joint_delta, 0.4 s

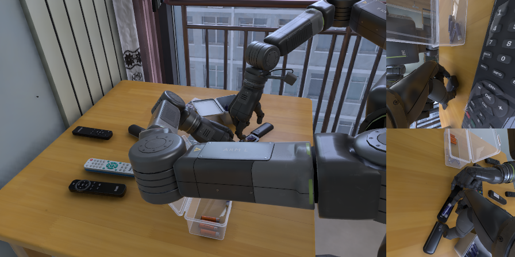R joints 112 30 -110 108 99 -54 -8, 431 -47 46, -4 -29 -96, 12 95 -29, 39, tips 15 8 118, 16 80 117, 6 44 74, -10 40 66, -21 39 59. L joints 89 28 -94 75 134 -89 -158, 448 48 12, -8 -65 -76, 99 -11 0, 17, tips 10 -26 123, 14 -70 125, 6 -45 63, -10 -43 56, -22 -42 51. Torso joints 174. Base. Camera 51 588 573, 57 -58 -58, -74 -67 -5

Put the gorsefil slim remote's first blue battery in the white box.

R507456497475507495517495t500501500i501491500m500501499r500500500l501500499 L500503498503494503500485t510462484i507538483m500500500r500501500l500500500 T498 B500500500
